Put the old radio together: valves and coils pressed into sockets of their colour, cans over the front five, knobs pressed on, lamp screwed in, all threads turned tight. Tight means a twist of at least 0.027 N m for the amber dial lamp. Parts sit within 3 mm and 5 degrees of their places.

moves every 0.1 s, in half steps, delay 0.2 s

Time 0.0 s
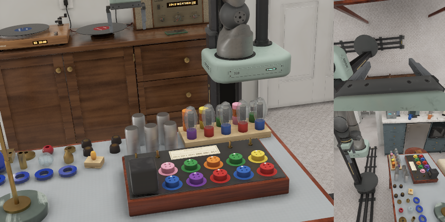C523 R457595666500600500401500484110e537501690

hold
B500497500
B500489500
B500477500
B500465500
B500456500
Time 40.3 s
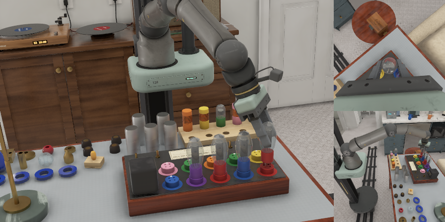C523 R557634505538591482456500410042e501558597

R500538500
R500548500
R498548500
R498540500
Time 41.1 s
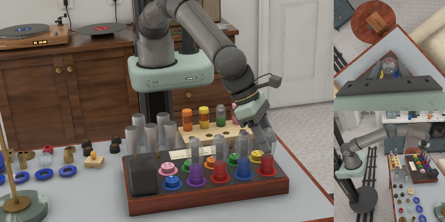C523 R557637505539590481456500410042e501560597

hold
hold
R500494500500500500511
hold
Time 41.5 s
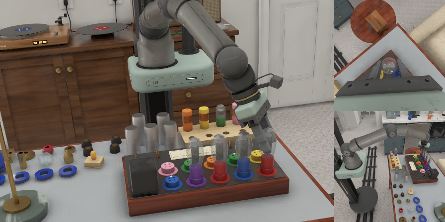C523 R557638505538591482456500410042e502560597

hold
R498504502
hold
hold
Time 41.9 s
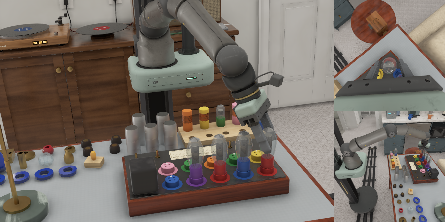C523 R557637505538591481456500410053e502560597

hold
R500476500
R502448502
R503424514
R504416530
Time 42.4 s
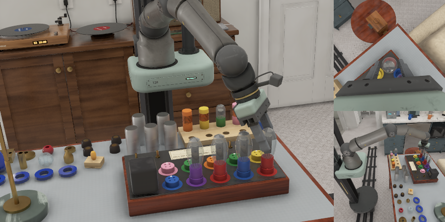C523 R557635505538591482456500410053e501559597

R506428557
R508452577500502500500
R509478591500504500500
R511496597
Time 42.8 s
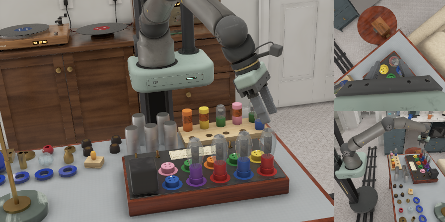C523 R558618512538591481456500410053e500545604

R511508597502502500500
R511512597502502500500
R513512599500502500500
R513512599500502500500
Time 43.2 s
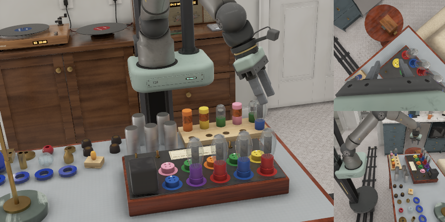C523 R560616533537591480453500412053e498527617

R511512599502502500500
R511512597502502500500
R511512597
R511514597500502500500
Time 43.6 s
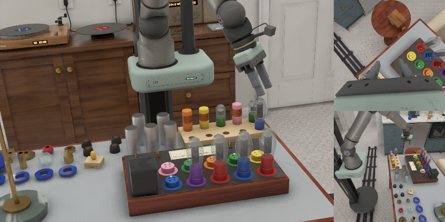C523 R562619555537590479452500412053e497517629

R511524589
R510536579
R506544551502502500500
R502544524
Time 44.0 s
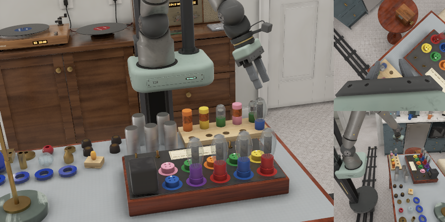C523 R565623576537590479450500413053e498510640

R502532506
R500518502
R500508502
hold
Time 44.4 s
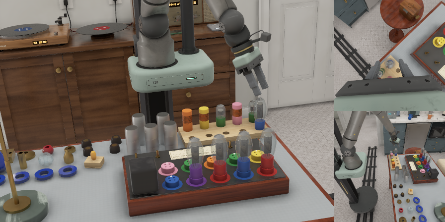C523 R566631583537591479450500414053e500512638

hold
hold
hold
R500522498
R500544500
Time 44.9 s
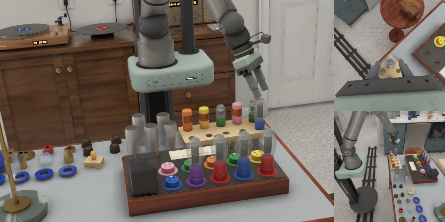C523 R566632583537591479450500414053e501512638

R500558500
R500558502
R500550500
R500534500
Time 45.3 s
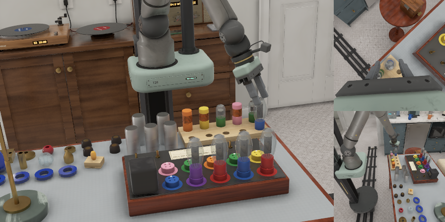C523 R566640583537591479450501414053e502516632

R500518500
hold
hold
R500498500500500502460
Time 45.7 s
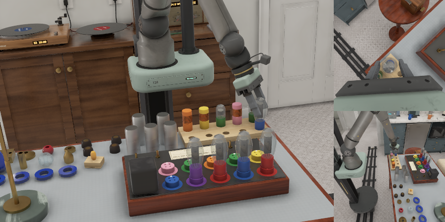C523 R566648583537591479450501414053e504520627

R500500500500500502460
R500500500500500500460
R498500500500500500490
R500500500500500500490
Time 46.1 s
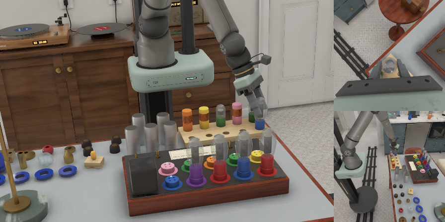C523 R566648583536591479450500414042e505520628

R500500500500500500490
hold
hold
hold
hold
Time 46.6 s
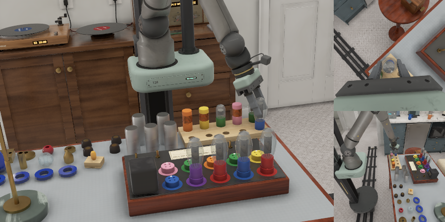C523 R566648583536591479450500414042e505520627

hold
R500472498
R496442494
R482426479
R465426457
R451442436
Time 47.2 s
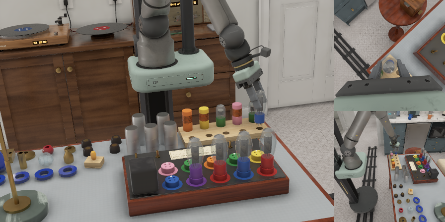C523 R565640582536591479450500414042e503517631

R440460423e457500491
R436472419
R436472421
R436472421
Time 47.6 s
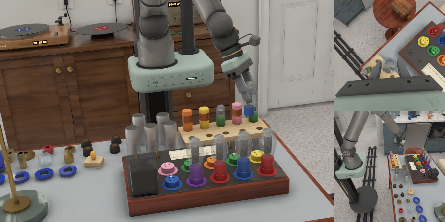C523 R553629567536591479450500414042e493514633

R436472419
R436472419
R436472419498502500500
R436472419
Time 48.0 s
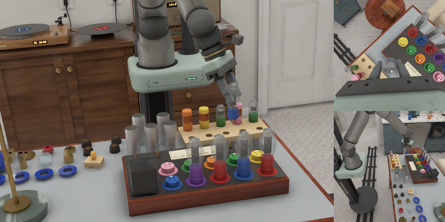C523 R539622550536591479450500413042e485516628

R438472421
R436472421
R436470419
R436472419
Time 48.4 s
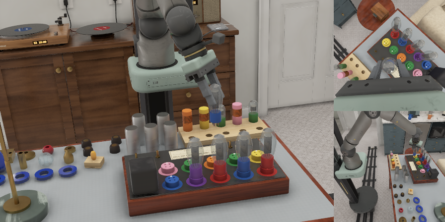C523 R525616532536591479449500414042e479521622

R436474419500502500500
R436474419
R436482419
R438506423
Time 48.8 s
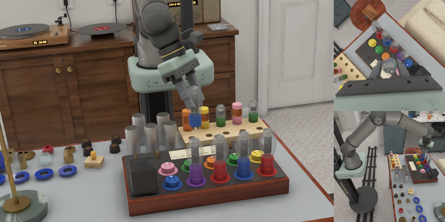C523 R511610514536591479449500414042e474530613

R443534430
R460564447
R476584468
R491578485
